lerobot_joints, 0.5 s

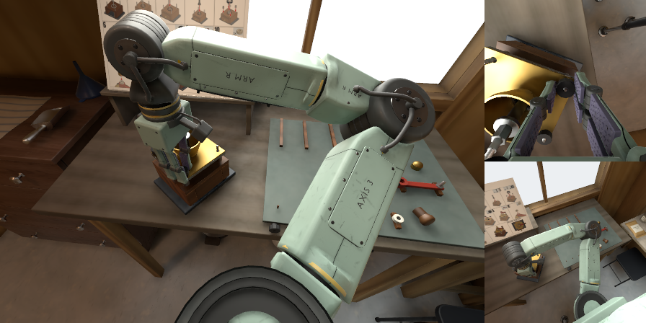R joints 35 105 -62 126 -61 102 -157, 509 179 135, 0 0 -100, -97 26 0, 25. Torso joints 619. Base. Camera 234 10 487, 66 9 -75, 13 -99 0
{"j1.pos": 34.8, "j2.pos": 104.6, "j3.pos": -62.2, "j4.pos": 125.7, "j5.pos": -61.2, "j6.pos": 102.4, "j7.pos": -157.0, "grip.pos": 21, "t1.pos": 619.4, "forward.pos": 0.0, "left.pos": 0.0, "turn_left.pos": 0.0}

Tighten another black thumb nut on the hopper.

{"j1.pos": 36.5, "j2.pos": 108.0, "j3.pos": -63.5, "j4.pos": 125.7, "j5.pos": -59.6, "j6.pos": 99.3, "j7.pos": -141.9, "grip.pos": 0, "t1.pos": 618.9, "forward.pos": 0.0, "left.pos": 0.0, "turn_left.pos": 0.0}
